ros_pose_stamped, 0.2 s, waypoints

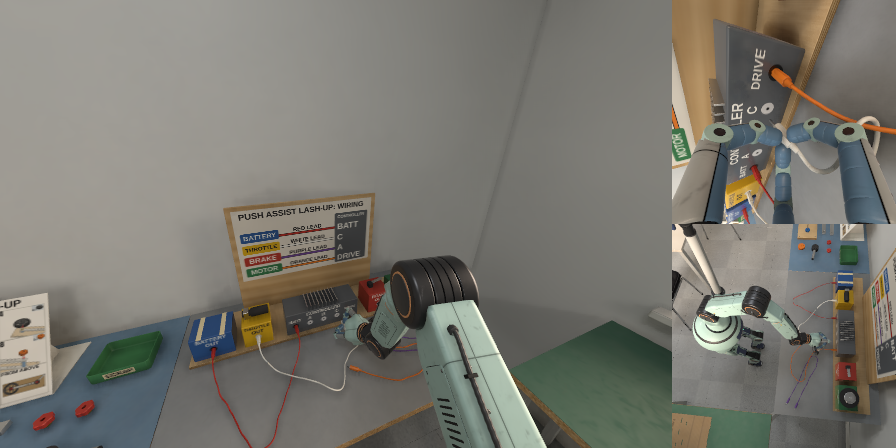R 644 -56 59, 82 14 -56, -58 24 -78, 9, tips 0 -11 130, 12 5 132, -12 6 132. Base. Head -19 23. Camera 62 179 739, 87 -30 -39, -33 -94 0
pose: {position: {x: 0.6439, y: -0.0560, z: 0.0589}, orientation: {x: -0.570, y: 0.675, z: -0.237, w: 0.405}}
gripper: {position: 0.0088}
thumb: {thumb_x: 0.0000, thumb_y: -0.0109, thumb_z: 0.1304}
index: {index_x: 0.0118, index_y: 0.0053, index_z: 0.1325}
middle: {middle_x: -0.0122, middle_y: 0.0057, middle_z: 0.1325}
base: {forward: 0.0000, left: 0.0000, turn_left: 0.000}
head: {pan: -0.337, tilt: 0.404}

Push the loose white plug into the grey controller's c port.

pose: {position: {x: 0.6551, y: -0.0547, z: 0.0489}, orientation: {x: -0.570, y: 0.671, z: -0.239, w: 0.410}}
gripper: {position: 0.0000}
thumb: {thumb_x: 0.0000, thumb_y: -0.0115, thumb_z: 0.1312}
index: {index_x: -0.0012, index_y: 0.0033, index_z: 0.1236}
middle: {middle_x: 0.0008, middle_y: 0.0037, middle_z: 0.1245}
base: {forward: -0.0002, left: -0.0002, turn_left: 0.000}
head: {pan: -0.339, tilt: 0.402}
